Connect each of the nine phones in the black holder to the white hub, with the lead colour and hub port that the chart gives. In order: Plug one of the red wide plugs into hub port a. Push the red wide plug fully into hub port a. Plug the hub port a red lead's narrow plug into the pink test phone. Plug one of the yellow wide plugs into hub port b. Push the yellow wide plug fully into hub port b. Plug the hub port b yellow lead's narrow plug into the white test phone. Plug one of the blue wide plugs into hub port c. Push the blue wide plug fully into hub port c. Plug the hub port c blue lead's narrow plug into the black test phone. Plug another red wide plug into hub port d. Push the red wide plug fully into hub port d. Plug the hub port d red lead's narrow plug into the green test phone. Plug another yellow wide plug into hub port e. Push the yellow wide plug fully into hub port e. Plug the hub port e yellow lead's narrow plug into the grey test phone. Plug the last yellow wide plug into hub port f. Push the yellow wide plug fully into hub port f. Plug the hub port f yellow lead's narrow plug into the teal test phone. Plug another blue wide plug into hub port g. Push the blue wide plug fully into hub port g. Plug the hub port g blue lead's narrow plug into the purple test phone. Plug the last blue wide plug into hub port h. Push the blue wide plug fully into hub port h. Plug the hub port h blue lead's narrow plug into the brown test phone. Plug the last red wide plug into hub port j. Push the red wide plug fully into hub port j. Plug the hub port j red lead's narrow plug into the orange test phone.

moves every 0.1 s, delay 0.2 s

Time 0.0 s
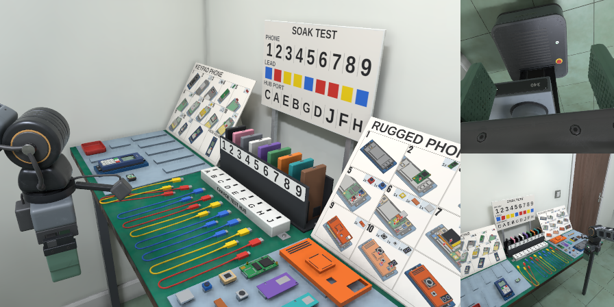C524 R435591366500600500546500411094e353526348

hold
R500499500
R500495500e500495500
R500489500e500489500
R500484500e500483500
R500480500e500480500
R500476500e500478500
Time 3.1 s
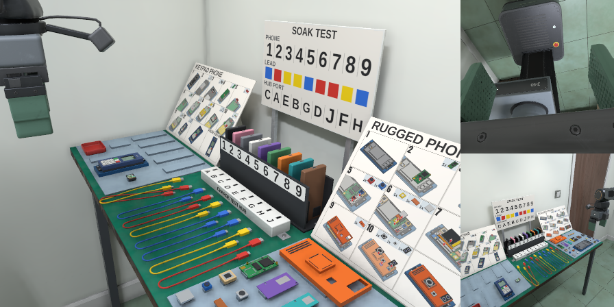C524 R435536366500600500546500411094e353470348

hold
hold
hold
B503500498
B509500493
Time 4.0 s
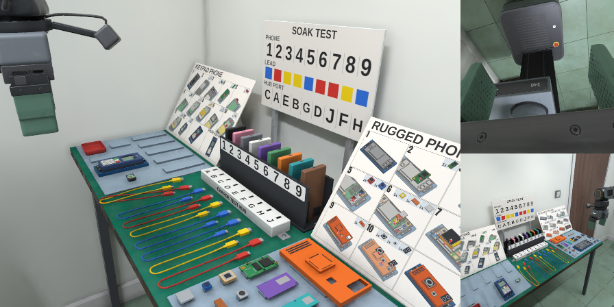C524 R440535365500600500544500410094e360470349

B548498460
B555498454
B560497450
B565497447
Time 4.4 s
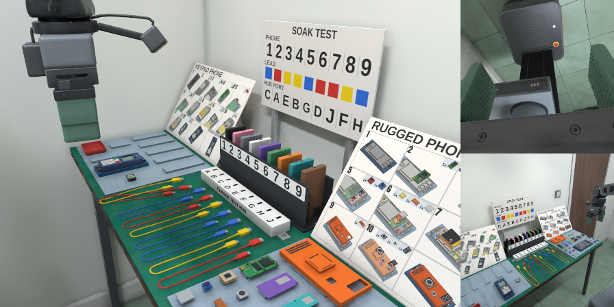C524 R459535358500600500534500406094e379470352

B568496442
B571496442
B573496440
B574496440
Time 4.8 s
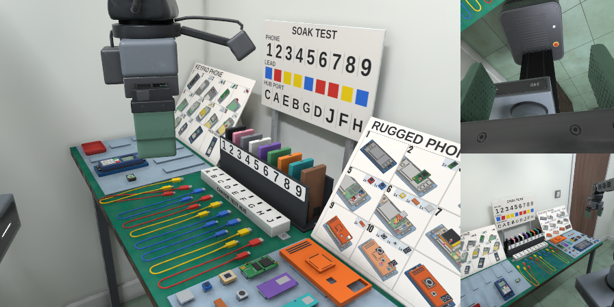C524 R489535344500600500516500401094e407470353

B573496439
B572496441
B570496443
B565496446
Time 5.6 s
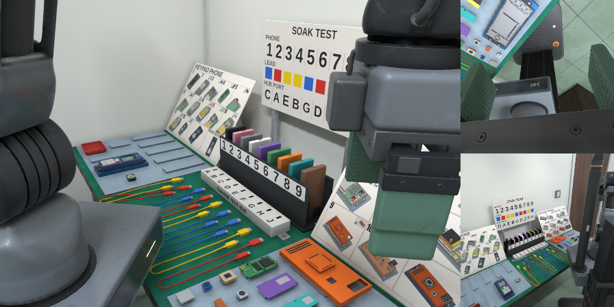C524 R535535307500600500485500401094e462470340

B536498471
B528499477
B520499485
R499499501 B512499492
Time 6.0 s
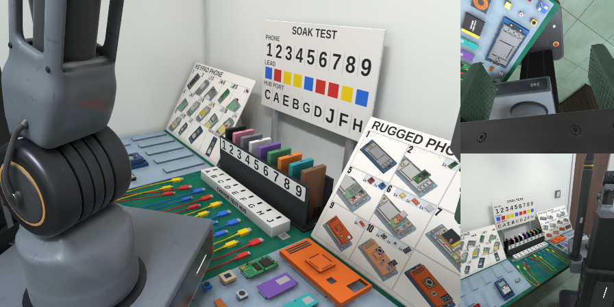C524 R548536290500600500474500404094e476470333

R499499501
B500499502
B499499507
B500499513
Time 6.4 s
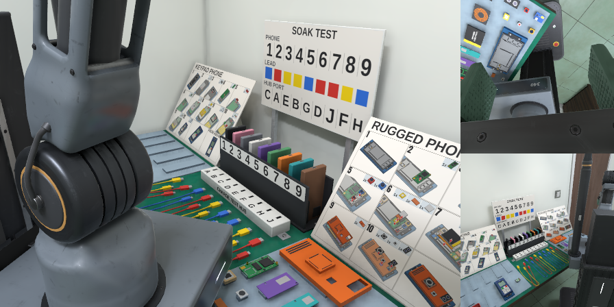C524 R550535289500600500473500404094e479470332

B500499519
B500499525
R500500501 B500499531
B500499536
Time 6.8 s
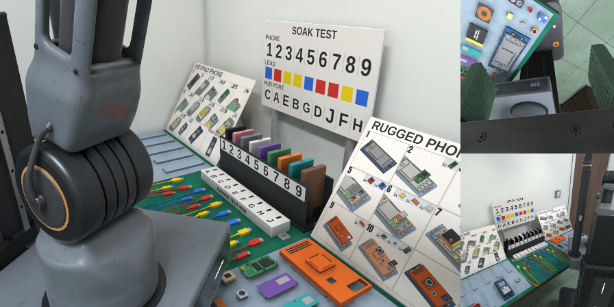C524 R553535295500600500478500402094e479470334

B500499541
B500499545
B500499549
R500500501 B501499554
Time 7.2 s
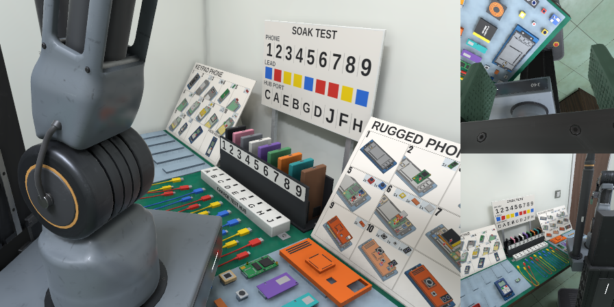C524 R558536308500600500489500401094e481470338

B501499558
B501499564
B500499567
B500499570
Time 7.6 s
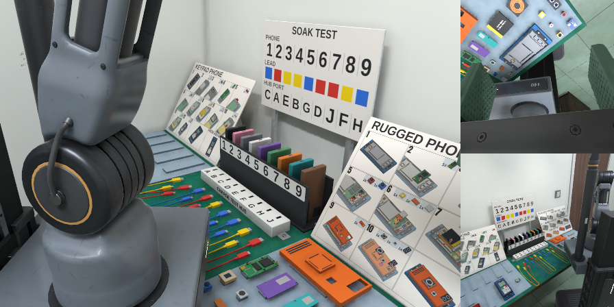C524 R563536325500600500504500400094e482470344

B501499573
B501499576
B501499580
B501499582
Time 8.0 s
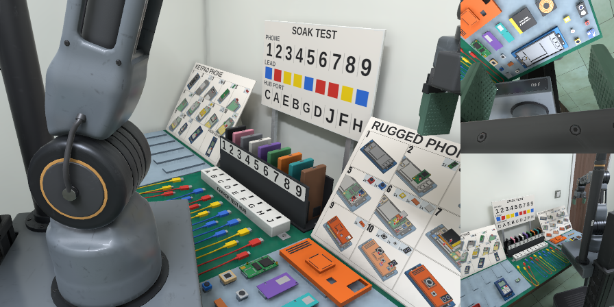C524 R565536350500600500524500403094e482470352

B501499584
R500500501 B501499586
B502499587
B502499589
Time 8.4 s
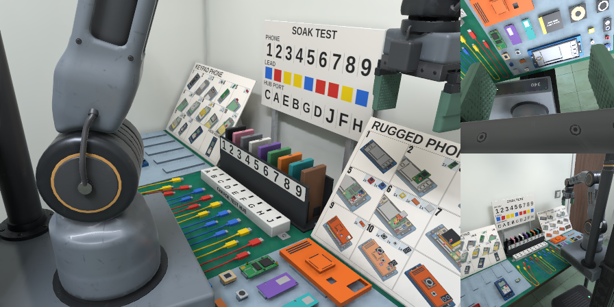C524 R561536379500600500547500412094e480470361

R501500500 B501499590
B501499591
B502499590
B502498590
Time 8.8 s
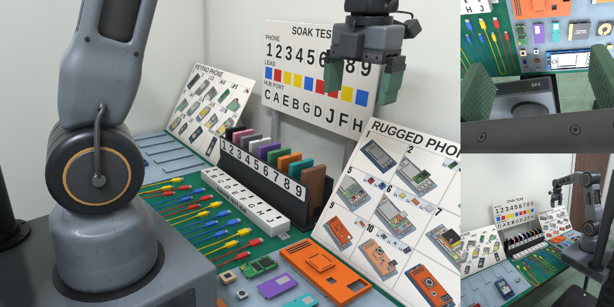C524 R549535408500600500568500427094e475470370

B501498591
B501498590
B501498587
B501498586
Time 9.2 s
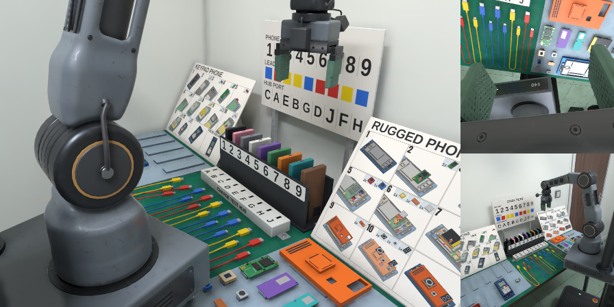C524 R527535436500600500586500449094e469470377

B501498585
B502498582
B502498579
B501498577
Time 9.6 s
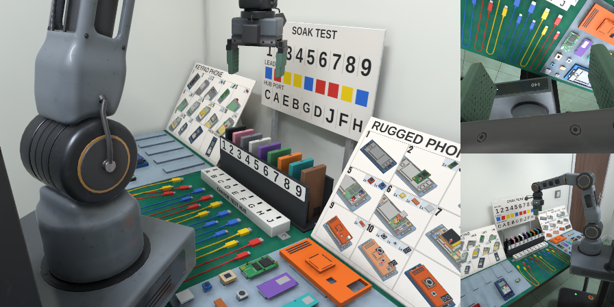C524 R504535453500600500596500472094e461470382

B501498574
B501498570
R501500500 B501498567
B501498563
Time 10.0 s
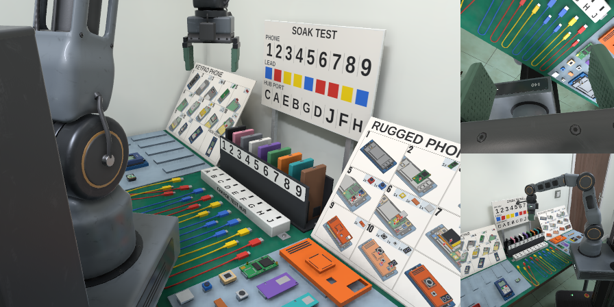C524 R480535464500600500600500493094e453470385

B501498558
B501498554
B502498550
B502498544
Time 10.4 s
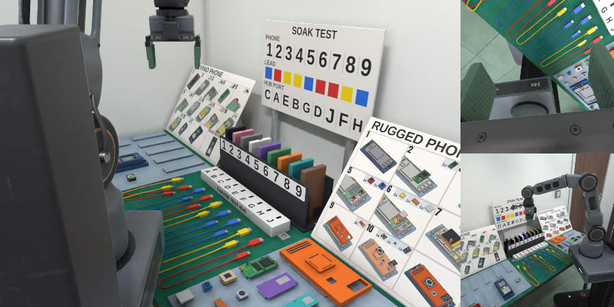C524 R459535468500600500599500511094e446470385

B502497540
R501500500 B502497536
B502497531
B502497526
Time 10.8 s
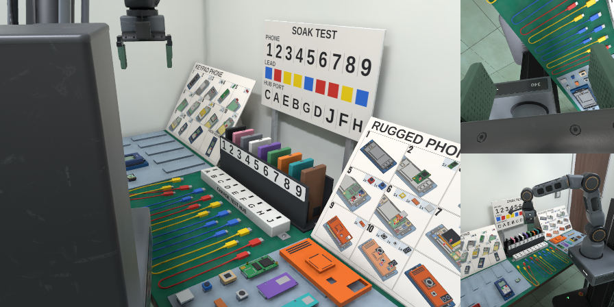C524 R446535468500600500598500522094e442470385

B502497520
B502497514
R501500500 B502497509
hold
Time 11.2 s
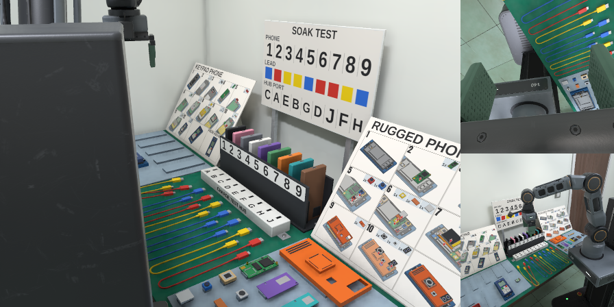C524 R437535469500600500596500529094e440470385

hold
hold
R505509501499497497460 B500500500
R511520502497493494460
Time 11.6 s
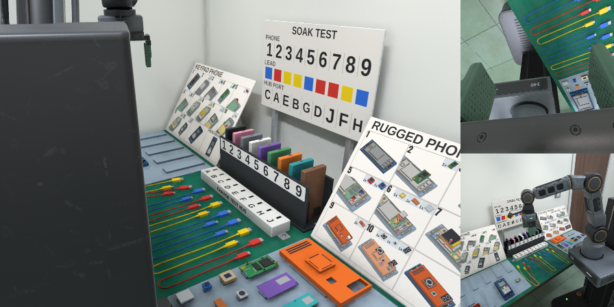C524 R436535469500600500596500529094e439470385

R517530503495489492460
R520536504495486490500
R521538504494485488460
R520537504494485488460
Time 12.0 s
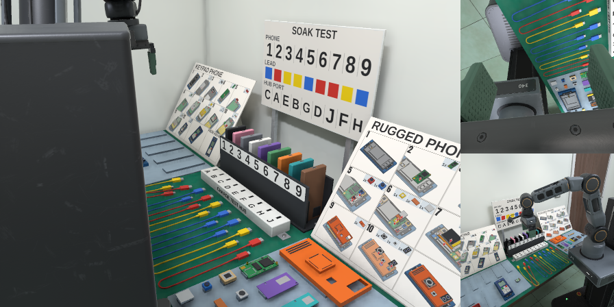C524 R443547470511599495590492543079e439472391

R519536505494485488467
R518534504495485488500
R517532504495485488500
R516531504494485488500
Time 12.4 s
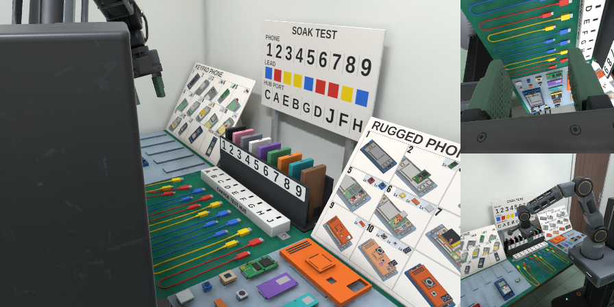C524 R451562472530595491576482563043e439477400

R515530504494485488500
R515529504494485488500
R514527504495485488500
R513526505495485488500
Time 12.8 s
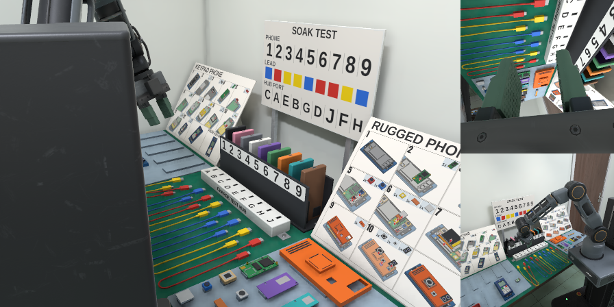C524 R457573473546589492559477577037e438482409

R511524504494485488500
R510523504494485488500
R509522504495485488500
R509521504495485488500
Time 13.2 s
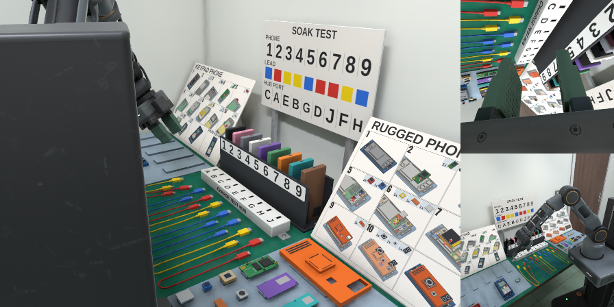C524 R462584475562579496536476590037e436488416

R508519504494485488500
R507518504494485489500
R506517503494485489500
R505516503494485488500
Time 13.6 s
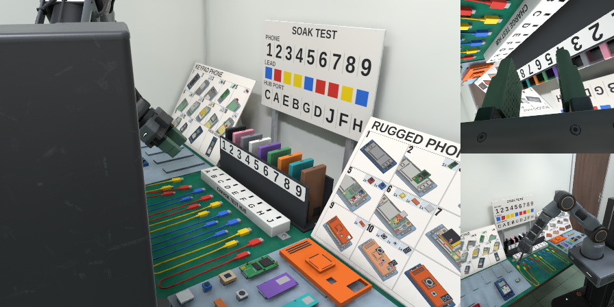C524 R465593477574567505511480597037e434494422

R504515503494485488500
R503514503495485488500
R503512503495485489500
R502510503494485489500
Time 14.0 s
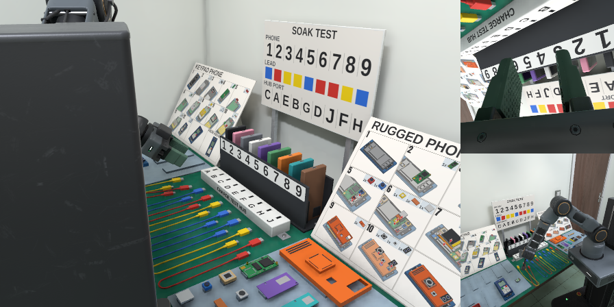C524 R467599478582554517487488598037e432501427

R501508502495488491500
R500506501497491493500
hold
hold
